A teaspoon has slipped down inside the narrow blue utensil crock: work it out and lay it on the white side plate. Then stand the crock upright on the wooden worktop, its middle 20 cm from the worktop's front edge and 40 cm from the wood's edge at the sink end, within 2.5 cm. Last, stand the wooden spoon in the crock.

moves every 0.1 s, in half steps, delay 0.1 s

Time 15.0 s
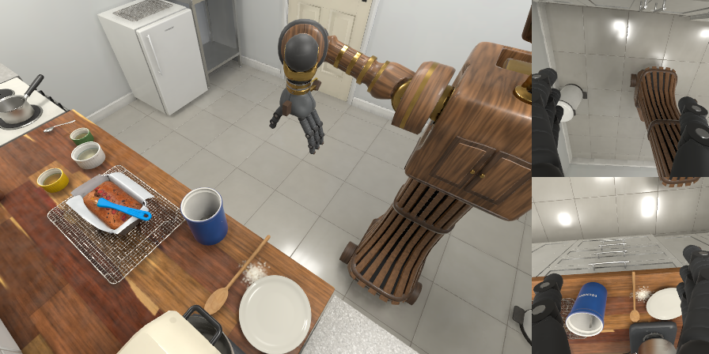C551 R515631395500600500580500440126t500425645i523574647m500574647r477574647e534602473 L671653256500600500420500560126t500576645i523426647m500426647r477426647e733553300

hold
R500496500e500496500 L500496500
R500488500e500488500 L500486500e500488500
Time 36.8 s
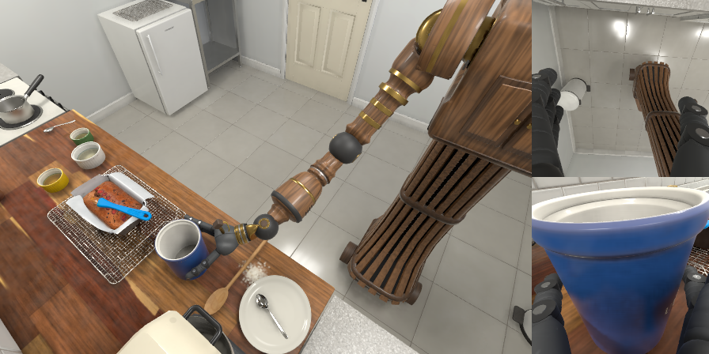C551 R440687333404517477477500597126t500425645i523599632m500574647r477601630e558651400 L671609256500600500420500560126t500576645i523426647m500426647r477426647e733509300

R568478519
R577464518i500503498
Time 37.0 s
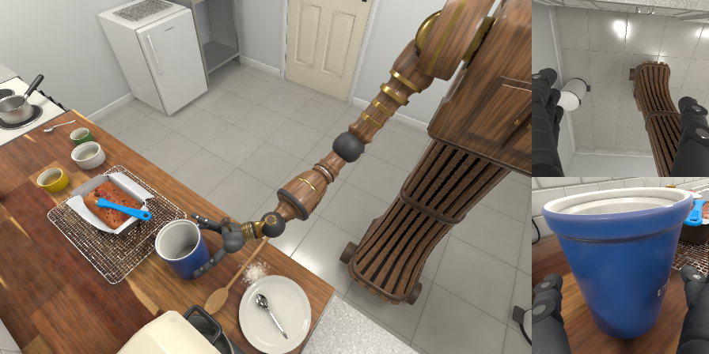C551 R449684336404517477477500597126t500425645i523599632m500574647r477602629e563655406 L671609256500600500420500560126t500576645i523426647m500426647r477426647e732509300

R569458516
R552456513i500503497
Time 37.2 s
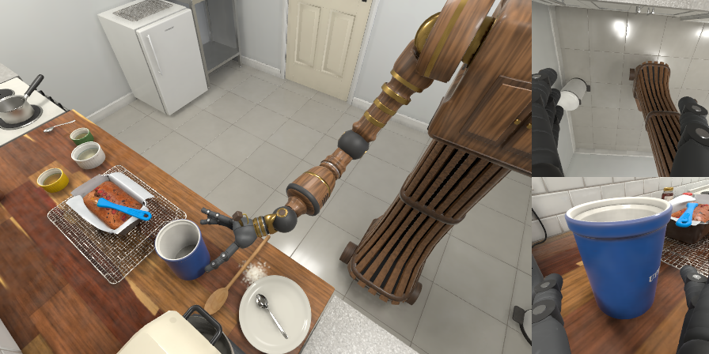C551 R455681337404517477477500597126t500425645i523601631m500574647r477602629e569659412 L671609256500600500420500560126t500576645i523426647m500426647r477426647e732509300

R529470508500502500500
R511488503
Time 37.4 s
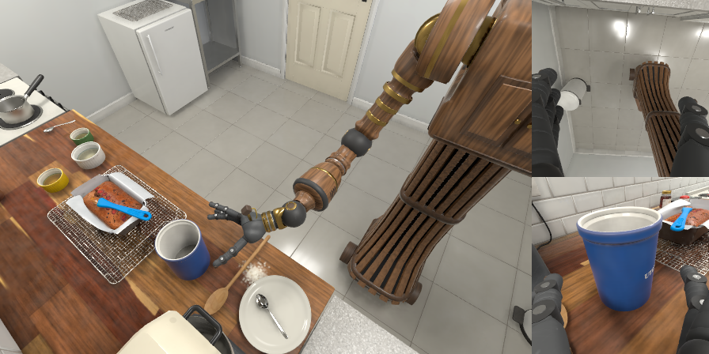C551 R459677338404518478477500597126t500425645i523602629m500574647r477602629e571660415 L671609256500600500420500560126t500576645i523426647m500426647r477426647e732509300

hold
R498500501
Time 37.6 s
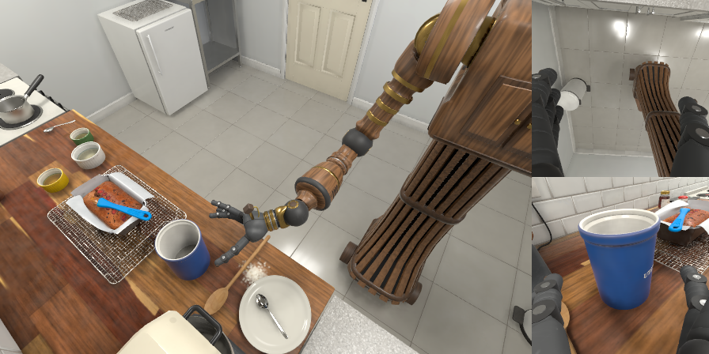C551 R459677338404518478477500597126t500425645i523602629m500574647r477602629e572660415 L671609256500600500420500560126t500576645i523426647m500426647r477426647e733509300

hold
hold
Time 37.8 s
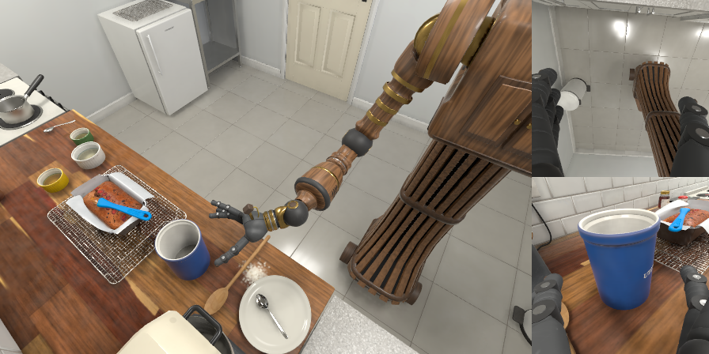C551 R459677338404517478478500597126t500425645i523602629m500574647r477602629e571660415 L671609256500600500420500560126t500576645i523426647m500426647r477426647e733509300

R500498500
R497500499
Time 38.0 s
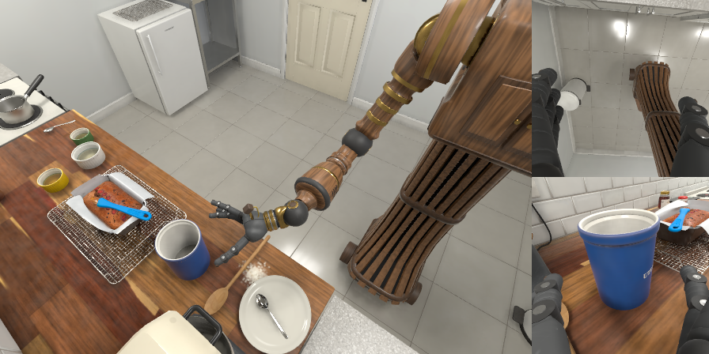C551 R459677338404517478478500597126t500425645i523602629m500574647r477602629e571660415 L671609256500600500420500560126t500576645i523426647m500426647r477426647e733509300

hold
hold
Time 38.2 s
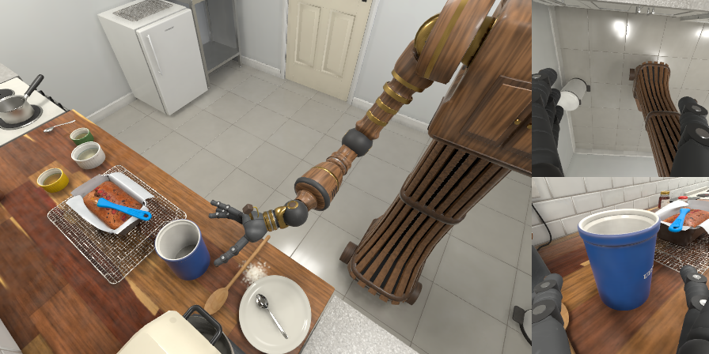C551 R459677338404517478478500597126t500425645i523602629m500574647r477602629e571660415 L671609256500600500420500560126t500576645i523426647m500426647r477426647e733509300

hold
R512504494505488509500t500502500m500497500
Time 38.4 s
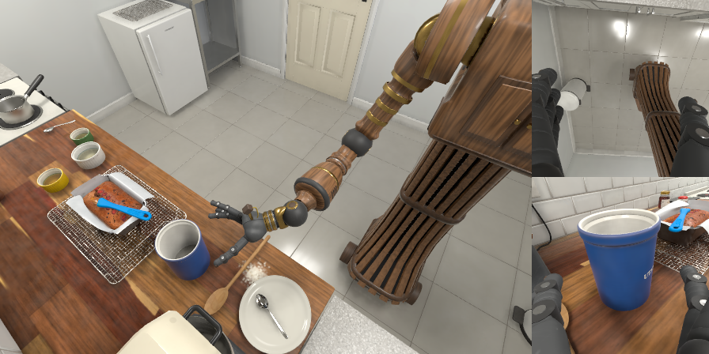C551 R459677338404517478478500597126t500425645i523602629m500574647r477602629e571660415 L671609256500600500420500560126t500576645i523426647m500426647r477426647e733509300

R528510485511476517500t500511500m500489500
R540516481517466520500t500511500m500489500
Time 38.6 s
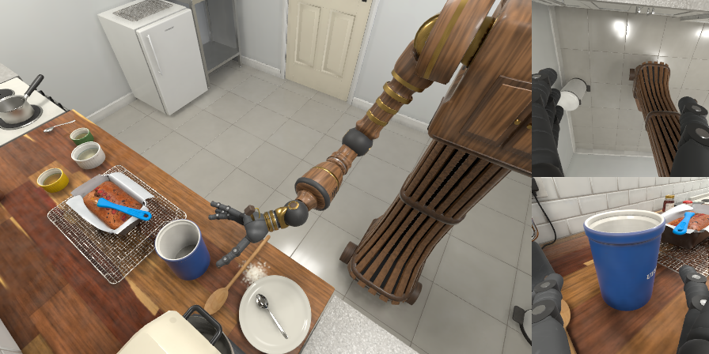C551 R462678336405513470469494595123t500428646i523602629m500569647r477602629e573661417 L671609256500600500420500560126t500576645i523426647m500426647r477426647e733509300

R544516477521460523500t500510499m500490499
R548518475523454522500t500508499m500490499
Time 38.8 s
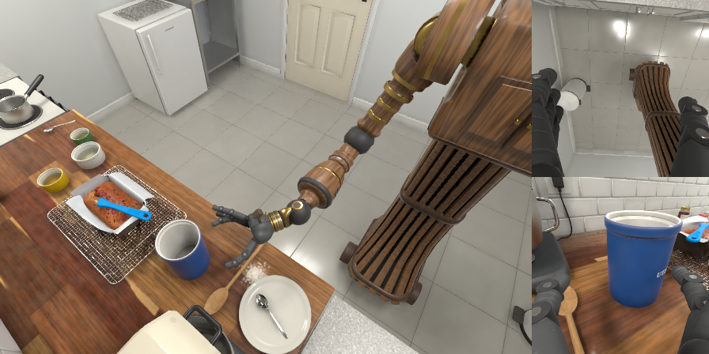C551 R467680333410508457457483589108t500436646i523602629m500562647r477602629e575662422 L671609256500600500420500560126t500576645i523426647m500426647r477426647e733509300

R547518473523452518500t500507499m500489499
R543516473519452510500t500506500m500488500
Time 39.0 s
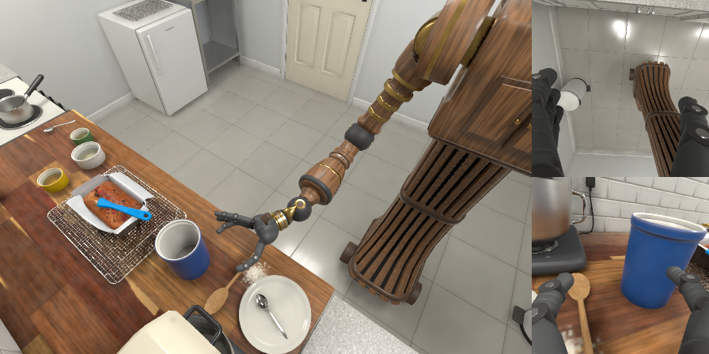C551 R473682329421507439440470575095t500441645i523602629m500553646r477602629e576662426 L671609256500600500420500560126t500576645i523426647m500426647r477426647e733509300

R538514473518454504500t500507500m500487499
R531510477516460501500t500507500m500487494
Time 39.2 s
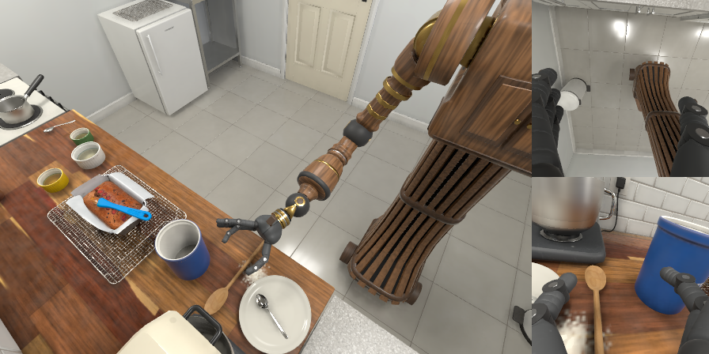C551 R476684327429509430432466565087t500443645i523602629m500548646r477602629e574661430 L671609256500600500420500560126t500576645i523426647m500426647r477426647e733509300

R522506482513468495500t500508500m500487489
R517506485511474492500t500509500m500488486
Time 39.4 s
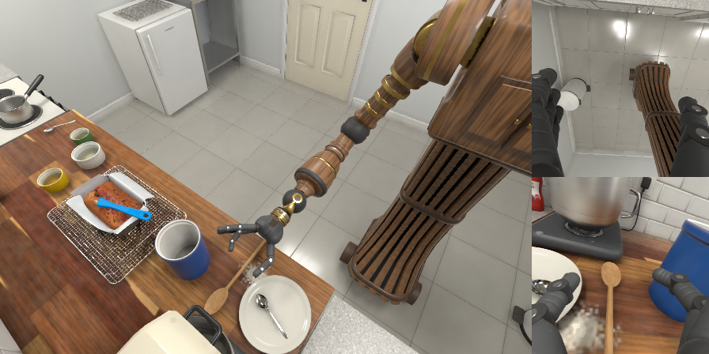C551 R479685324438513422424464554073t500447645i523602629m500538641r477602629e572660431 L671609256500600500420500560126t500576645i523426647m500426647r477426647e733509300

R515506485513476491500t500509498m500490490
R516508483518474486500t500510494m500490495
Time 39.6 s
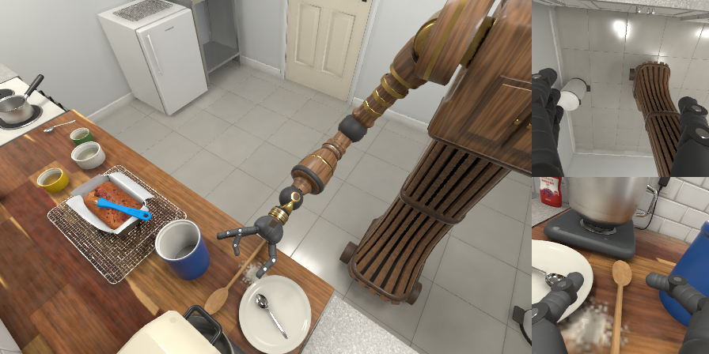C551 R481686323446519418418464545061t500452645i523602629m500531632r477602629e570659432 L671609256500600500420500560126t500576645i523426647m500426647r477426647e733509300

R518510477525468478500t500510490m500498498
R514514479530468471500t500510488m500495499
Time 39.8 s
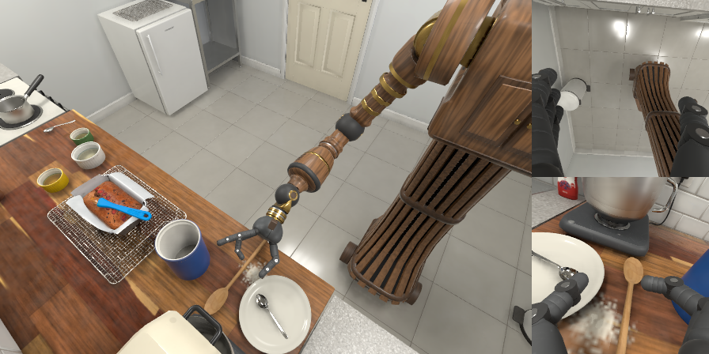C551 R483688320458530415411467532050t500459640i523602629m500527631r477602629e566657432 L671609256500600500420500560126t500576645i523426647m500426647r477426647e733509300

R507516487536476465500t500511489
R503514496539486462500t500509492m500497500
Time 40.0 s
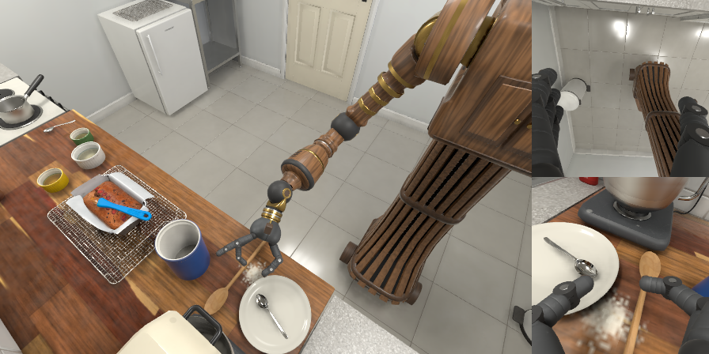C551 R485690318471546416405476520041t500466633i523602629m500525630r477602629e561655429 L671609256500600500420500560126t500576645i523426647m500426647r477426647e733509300

R499512503541496461500t500508496
R502510508544502464500t500500502m500499500
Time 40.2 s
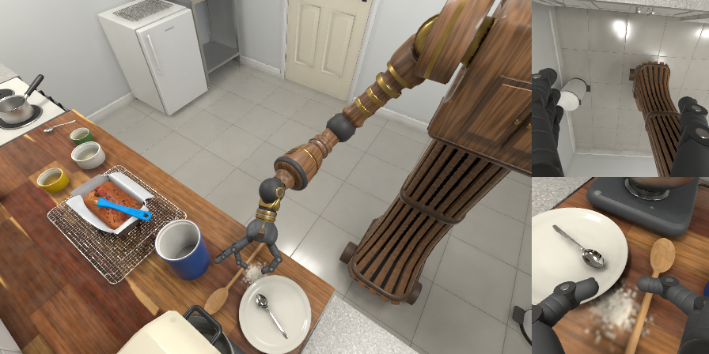C551 R485692319482565427402490516034t500471628i523602629m500524630r477602629e557653424 L671609256500600500420500560126t500576645i523426647m500426647r477426647e733509300

R504508512545508465500t500500502i500498502m500492497r500498502
R505506513544514468500t500503500i500501500m500500501r500501500
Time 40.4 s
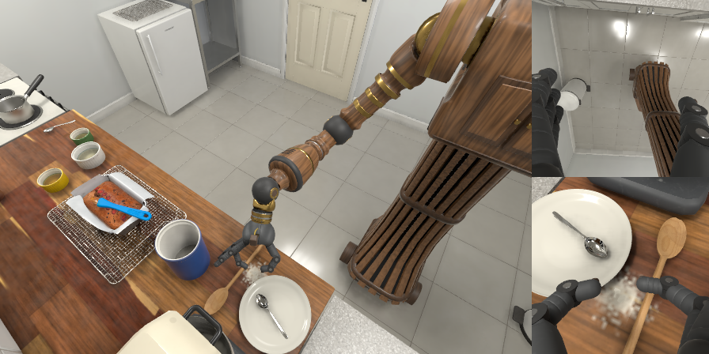C551 R485693320487576436402498517034t500470630i523602629m500522630r477602629e554651418 L671609256500600500420500560126t500576645i523426647m500426647r477426647e733509300

R507504517545520470500m500502501
R504500521545524474500
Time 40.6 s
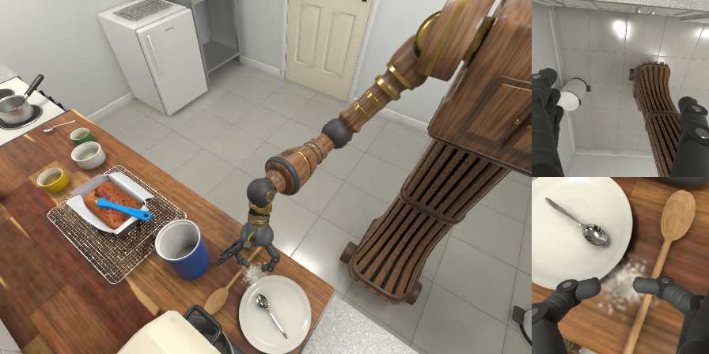C551 R486694323493588454404507528032t500473629i523602629m500523631r477603629e552649412 L671609256500600500420500560126t500576645i523426647m500426647r477426647e733509300

R501498524544528477500m500502500
R496494527544530481500
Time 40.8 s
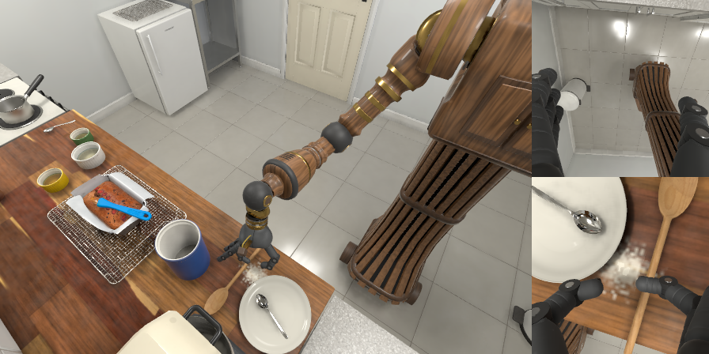C551 R486694326496594466407509536032t500474629i523602630m500524631r477602630e550647405 L671609256500600500420500560126t500576645i523426647m500426647r477426647e733509300

R491492530544532486500
R483494529540530490500
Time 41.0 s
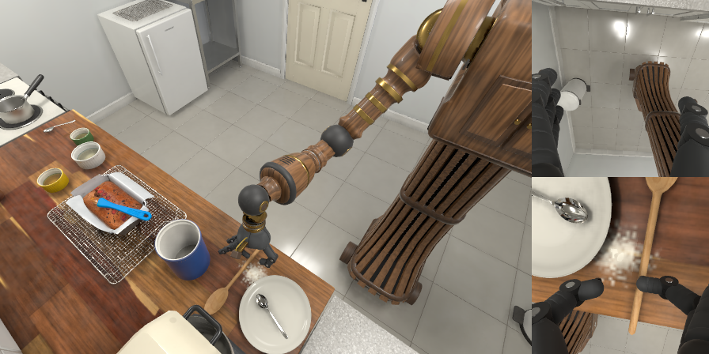C551 R485693329498598482413507549032t500474629i523602630m500524631r477601630e549644398 L671609256500600500420500560126t500576645i523426647m500426647r477426647e733509300

R482496525535524493500
R484496517525514496500
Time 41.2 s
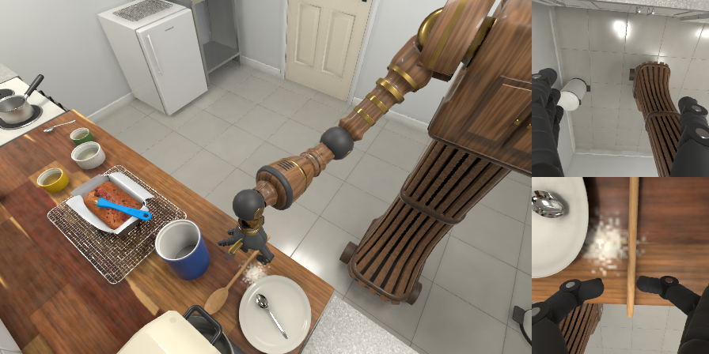C551 R483693333500600495419503558032t500474629i523602630m500524631r477601630e547640393 L671609256500600500420500560126t500576645i523426647m500426647r477426647e733509300

R493498508511506499500
hold
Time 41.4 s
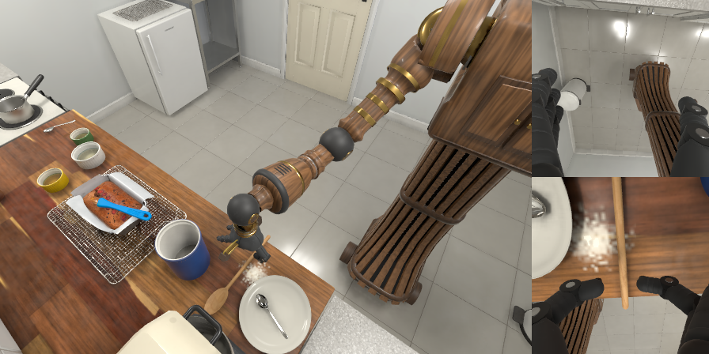C551 R482693334500600500420500560032t500474629i523602630m500524631r477601630e546638391 L671609256500600500420500560126t500576645i523426647m500426647r477426647e733509300

hold
R500498500
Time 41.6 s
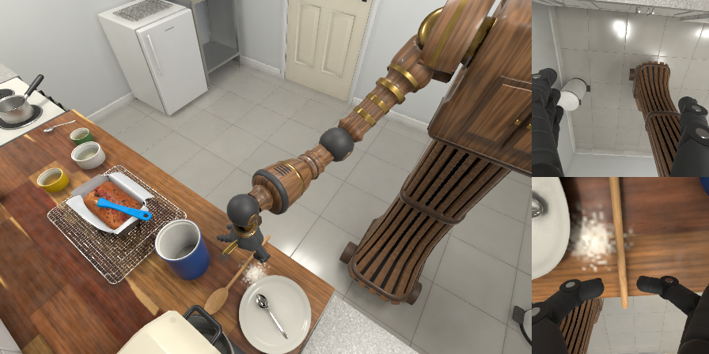C551 R482693334500600500420500560032t500474629i523602630m500524631r477601630e546638391 L671609256500600500420500560126t500576645i523426647m500426647r477426647e733509300

R500508500t500502499i500501499m500497499r500501499
R500524500t500506498i500499501m500490496r500499501
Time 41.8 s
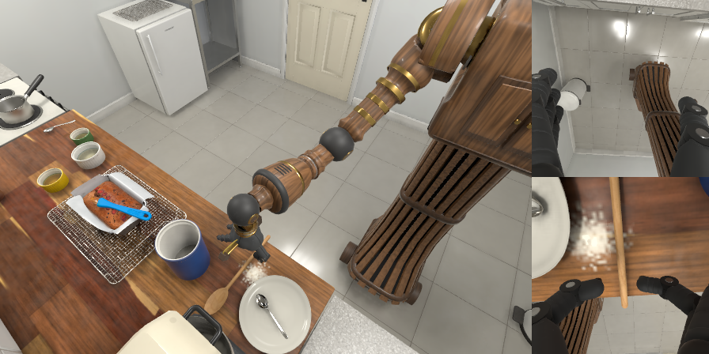C551 R482693334500600500420500560031t500474629i523601630m500523630r477601630e546638391 L671609256500600500420500560126t500576645i523426647m500426647r477426647e733509300

R500540500t500502500i500501499m500496499r500501499
R498552501t500507498i500499501m500490496r500499501
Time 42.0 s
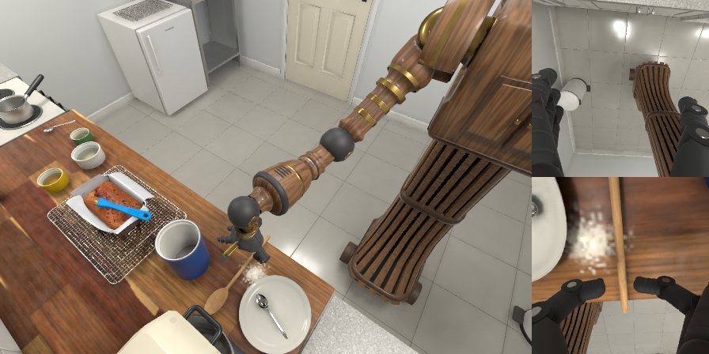C551 R482698334500600500420500560022t500477628i523601631m500518628r477601631e546638390 L671609256500600500420500560126t500576645i523426647m500426647r477426647e733509300

R498552501t500500501i500502498m500503502r500502498
R500540500t500499501
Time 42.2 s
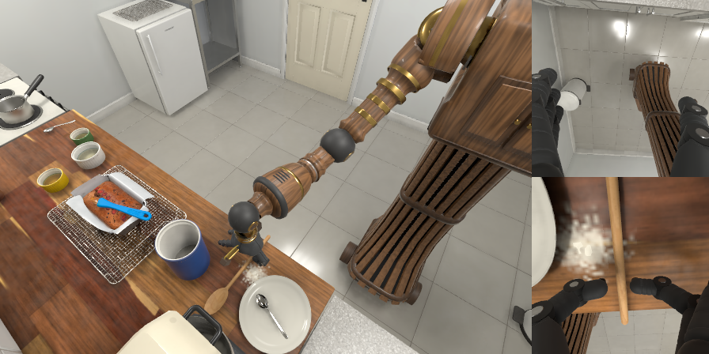C551 R481705334500600500420500560020t500479628i523601631m500517629r477600631e547638389 L671609256500600500420500560126t500576645i523426647m500426647r477426647e733509300

R502526499m500506503
R502516499r500503497
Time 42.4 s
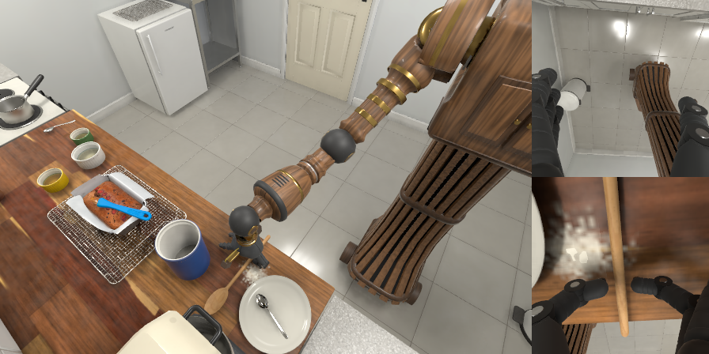C551 R481708334500600500420500560025t500478629i523601631m500520630r477600631e547638388 L671609256500600500420500560126t500576645i523426647m500426647r477426647e733509300

R501510502i500503497
hold
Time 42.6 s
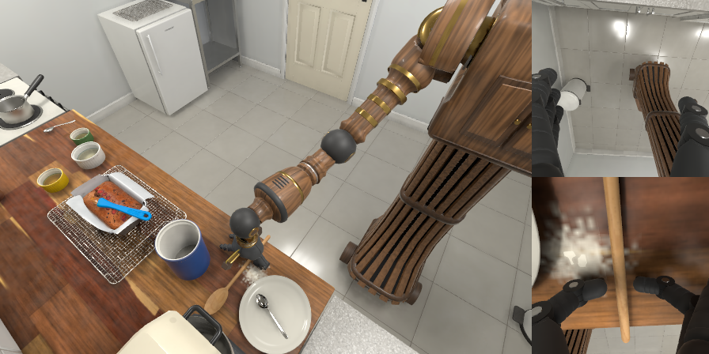C551 R482708334500600500420500560026t500477629i523601631m500521630r477600631e547638388 L671609256500600500420500560126t500576645i523426647m500426647r477426647e733509300

hold
Rr500502498
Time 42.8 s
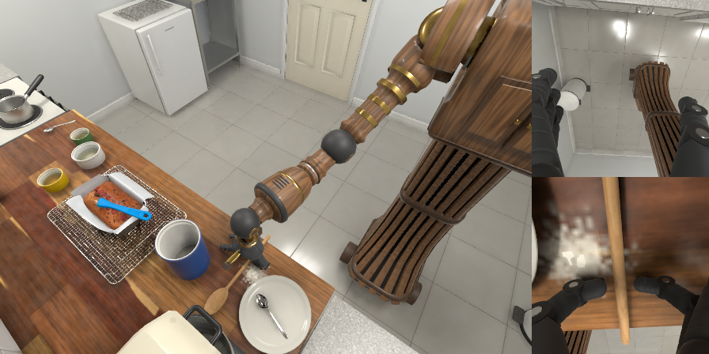C551 R481708334500600500420500560026t500477629i523601631m500521631r477600631e547638388 L671609256500600500420500560126t500576645i523426647m500426647r477426647e733509300

Rr500503497
Rt500506500i500502498m500495500r500502498
Rt500505500
Rt500505500m500495500
